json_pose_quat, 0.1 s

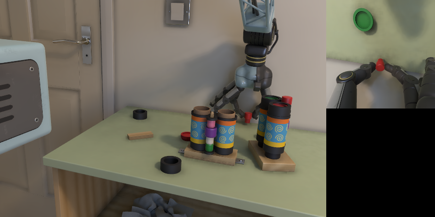R 1006 -143 827, 20 5 -98, -27 96 0, 21, tips 0 -24 176, 30 119 162, 0 19 178, -30 119 162. Camera -14 -318 1144, 86 42 -30, 44 -90 3
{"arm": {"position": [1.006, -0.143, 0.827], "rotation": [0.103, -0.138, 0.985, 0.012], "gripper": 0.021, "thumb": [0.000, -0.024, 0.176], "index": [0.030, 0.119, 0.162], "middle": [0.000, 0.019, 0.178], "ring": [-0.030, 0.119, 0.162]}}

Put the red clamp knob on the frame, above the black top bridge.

{"arm": {"position": [0.995, -0.141, 0.859], "rotation": [0.101, -0.167, 0.980, 0.019], "gripper": 0.006, "thumb": [0.000, -0.021, 0.175], "index": [0.030, 0.111, 0.168], "middle": [0.000, 0.013, 0.175], "ring": [-0.030, 0.111, 0.168]}}
